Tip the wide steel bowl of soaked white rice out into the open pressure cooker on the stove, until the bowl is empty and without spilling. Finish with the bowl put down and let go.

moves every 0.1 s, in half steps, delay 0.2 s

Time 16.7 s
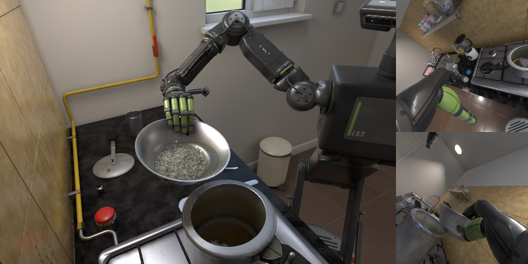C533 R489583379508558419521420444000t515540623i520556624m505553623r488556621l473564610e530539469 L603526338500600500533500594096t515512623i521394624m504394625r487393622l472396602e680514360

hold
Rt498528486i500484493l498497500
hold
hold
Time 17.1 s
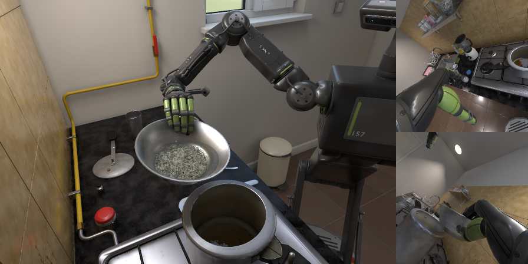C533 R489583379508558419521420444000t515540623i520556624m505553623r488556621l473564610e530539469 L603526338500600500533500594096t515512623i521394624m504394625r487393622l472396602e680514360

hold
Rl499496499
hold
hold
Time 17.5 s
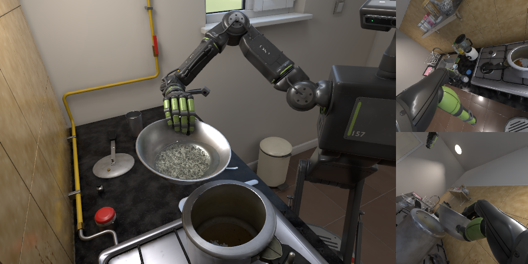C533 R489583379508558419521420444000t517540623i522556624m505553624r488556621l472564610e530539469 L603526338500600500533500594096t515512623i521394624m504394625r487393622l472396602e680514360

hold
hold
hold
hold
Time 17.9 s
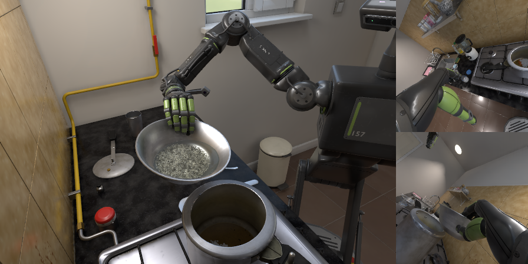C533 R489583379508558419521420444000t517540623i522556624m505553623r488556621l473563609e530539469 L603526338500600500533500594096t515512623i521394624m504394625r487393622l472396602e680514360

hold
hold
R493486493506492506500
R481476486518484512500e487480454
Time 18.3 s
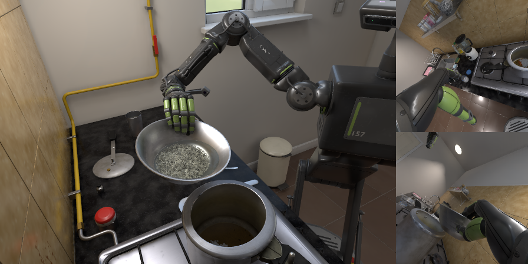C533 R489583379508558419521420444000t517540623i522556624m505553623r488556621l473563609e530539469 L603526338500600500533500594096t515512623i521394624m504394625r487393622l472396602e680514360

R477476484521482515500e486478445
R479478483520484513500e485488450
R482480483519486511500e484494453
R484478486519486511500e485494455
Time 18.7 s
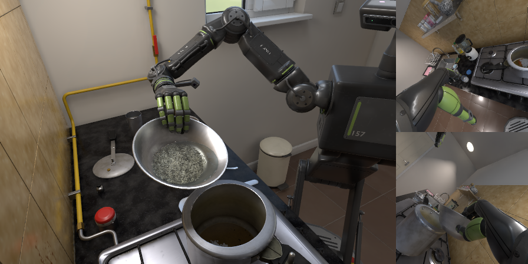C533 R485580376512570430534430436000t517540623i522556624m505553623r488556621l473563609e528536460 L603526338500600500533501594096t515512623i521394624m504394625r487393622l472396602e680514360

R490478488518488512500
R495478489513490513500t496529485m499500500l499498500
R500478488513492513500e496494472
R501478487514492515500e496498479
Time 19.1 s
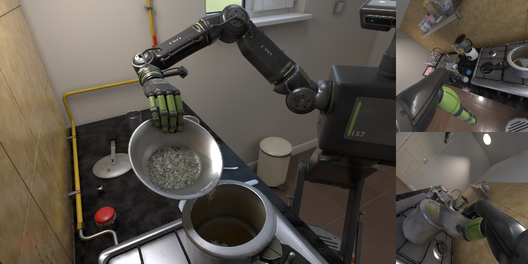C533 R481577372511582443546445430000t517540623i522556624m505553623r488556621l473563609e525533450 L603527338500600500533500594096t515512623i521394624m504394625r487393622l472396602e680514360

R501480487514492515500e494502483
R501480487513494513500e494500483
R501480487513494513500e494500483
R504480488514492515500e494502483
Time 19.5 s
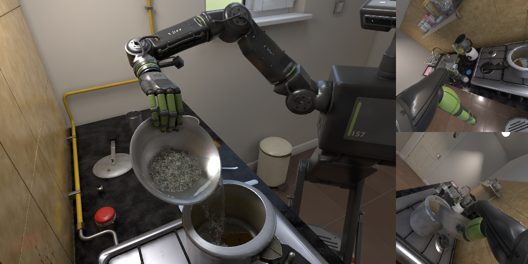C533 R481574369506589455556460427000t517540623i522556624m504554624r488556621l473564610e526531444 L603527338499600500533500594096t515512623i521394624m504394625r487393622l472396602e680514360

R506482487514492515500e495500482
R507482486514494515500e498498478
R509482485515494516500e500496478
R509482485517494520500e502494477
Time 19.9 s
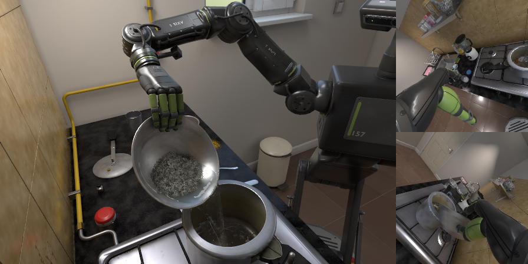C533 R480571366498594467563476426000t516540623i523556624m504554624r488556621l472564610e525530439 L603526338500600500533500594096t515512623i521394624m504394625r487393622l472396602e680514360

R511480484516494521500i497483492r501497499l500496500e505490475
R512482482517492522500e509488473
R516482480518492524500e511488474
R517480479518492524500t499527486i501482492m501498499l502496499e511488474
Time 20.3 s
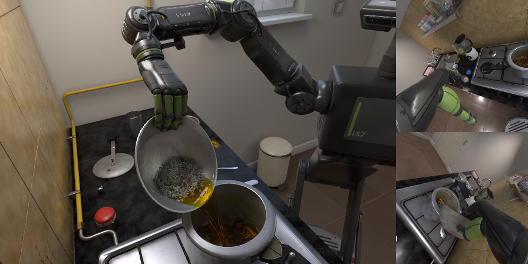C533 R481568363485597480569496428000t515541623i520556624m504554624r488557621l472564610e527528434 L603527338500600500533500594096t515512623i521394624m504394625r487393622l472396602e680514360

R522478479516490525500e513486475
R524478478515490526500e516484477
R526480478515490526500e517486479
R526482478514490525500l500498500e511492484
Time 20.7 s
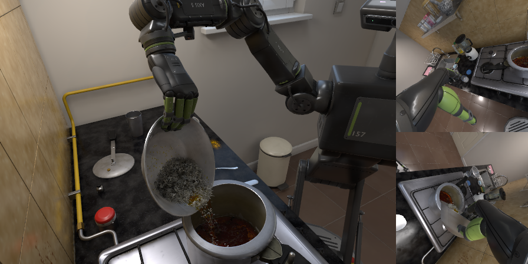C533 R484564358468594492572519434000t515541623i521556624m504554624r489557621l473563610e530525428 L603527338500600500533500594096t515512623i521394624m504394625r487393622l472396602e680514360

R527482480514490525500e502498489
R526484481514492525500e499500491
R525486484514494525500t500527486r500496498l500496499e498500489
R526488485514494525500e498500489
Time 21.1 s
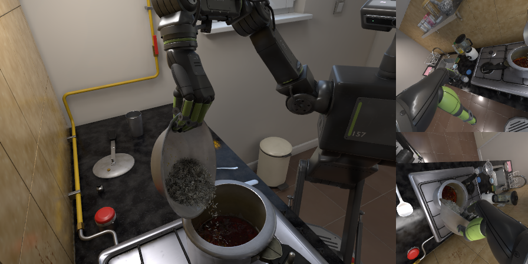C533 R488561353453588499572538441000t514541623i522556624m504554624r489557622l472564610e534523425 L603527338499600500533500594096t515512623i521394624m504394625r487393622l472396602e680514360

R526488485515494526500e499502487
R528488484516494528500e497504485
R529490486516496528500e496504483
R528492489513496527500e497504485
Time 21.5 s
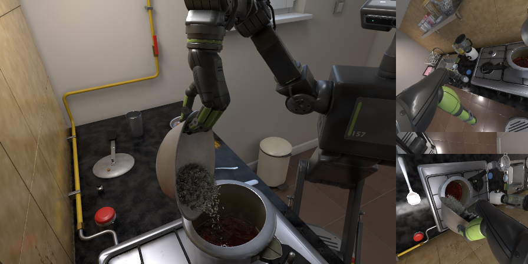C533 R493559349435576507564559451000t514541623i522555624m504554624r488557621l472563610e534523423 L603527338500600500533500594096t515512623i521394624m504394625r487393622l472396602e680514360

R527492490510496527500e500504488
R526494493506496524500t504526487i498486494m500495497r500497499l500496499e500502493
R527494494506496524500e498500494
R528496496505496523500e498500494
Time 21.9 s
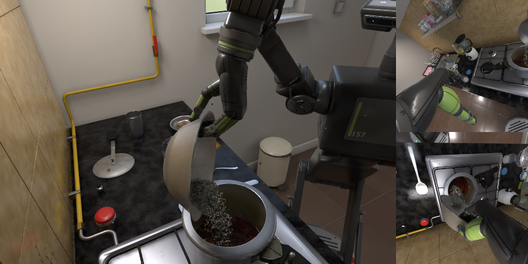C533 R498557346421560512552576460000t514541623i522555624m504554624r488557621l472562610e533524420 L603527338500600500533500594096t515512623i521394624m504394625r487393622l472396602e680514360

R527498494504494521500e500500493
R526498495504494521500e500502493
R527496497503496519500e500502493
R527498497503496519500e499502491
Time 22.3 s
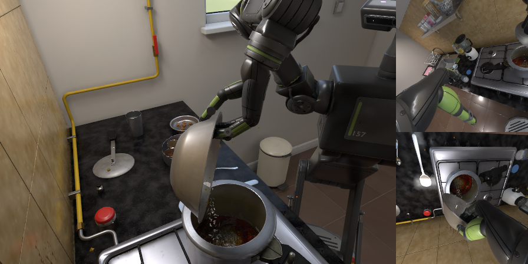C533 R503557345412546511540585465000t515542623i520556624m504554623r488557621l472560609e533524419 L603527338500600500533500594096t515512623i521394624m504394625r487393622l472396602e680514360

R525498498503496519500e499502491
R525498498502496518500e498504489
R525500498502496518500e498504489
R523500499501496516500e498504489
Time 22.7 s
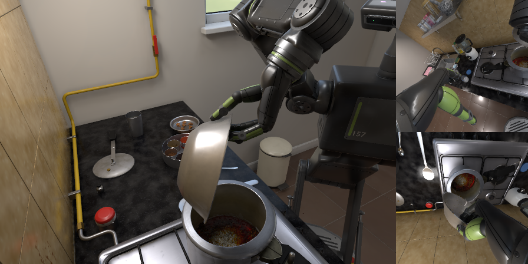C533 R508557344406532509528591468000t515542623i520556624m504554623r488557621l472560609e533524417 L603527338500600500533500594096t515512623i521394624m504394625r487393622l472396602e680514360

R523500499501496516500e498504489
R522500500503496515500e497504488
R514498500501498509500e499504491
hold
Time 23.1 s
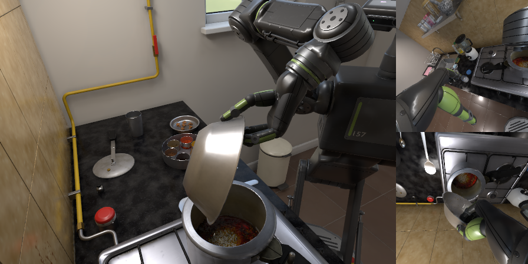C533 R512557343403522507519593470000t515542623i520556624m504554623r488557621l472560609e533525415 L603527338500600500533500594096t515512623i521394624m504394625r487393622l472396602e680514360

hold
hold
hold
R504498502
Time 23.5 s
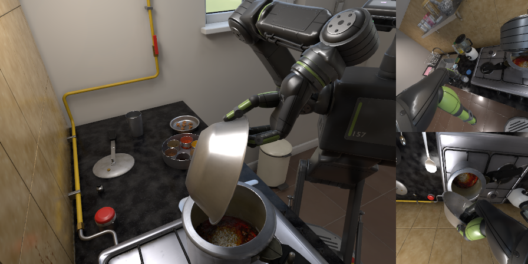C533 R513557343402518506516594471000t515542623i520556624m504554623r488557621l472560609e533526414 L603527338500600500533500594096t515512623i521394624m504394625r487393622l472396602e680514361

hold
R505496504
hold
R504496502
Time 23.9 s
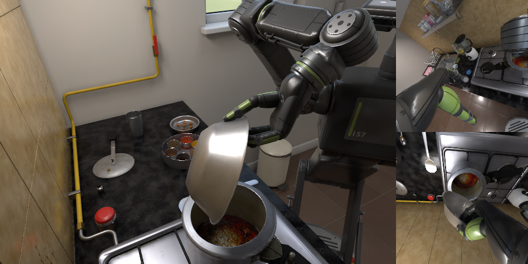C533 R513557343402518506516594471000t515542623i520556624m504554623r488557621l472560609e533526415 L603527338500600500533500594096t515512623i521394624m504394625r487393622l472396602e680514361

hold
hold
hold
hold
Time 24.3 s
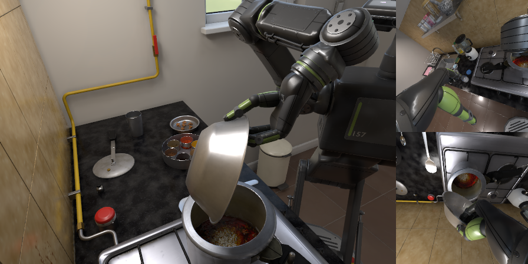C533 R513557343402518506516594471000t515542623i520556624m504554623r488557621l472560609e533526415 L603527338500600500533500594096t515512623i521394624m504394625r487393622l472396602e680514360

hold
hold
hold
hold
